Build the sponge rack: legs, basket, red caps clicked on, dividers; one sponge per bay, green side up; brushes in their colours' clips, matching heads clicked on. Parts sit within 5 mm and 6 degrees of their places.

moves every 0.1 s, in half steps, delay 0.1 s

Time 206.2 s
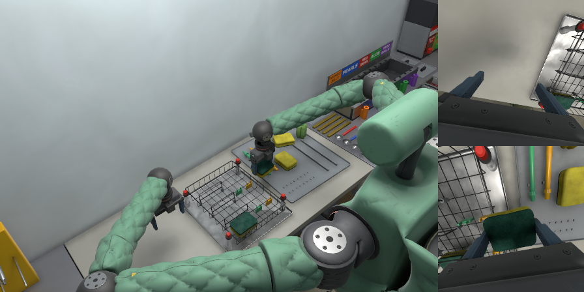C541 R529815561500600501576500565088e651729590 L435797482500600500578500562110e422712359

R432496414
R432496414500502500500
R431494413
R431492413499502502500e394512476
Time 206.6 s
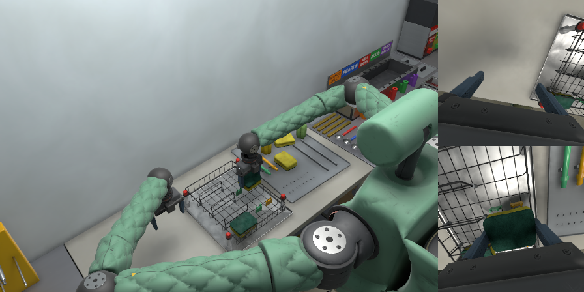C541 R513815542500600500577500564088e631732588 L435797482500600500578500562110e422712359

R431488413499502502500
R432486414
R436488417500502500500
R453502440
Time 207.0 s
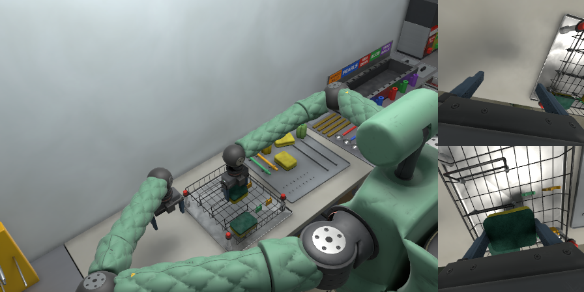C541 R498813524500600500577500563087e610734583 L435797482500600500578500562110e422712359

R473516463e453516479
R489516484
R499502494500500503500
R504498501
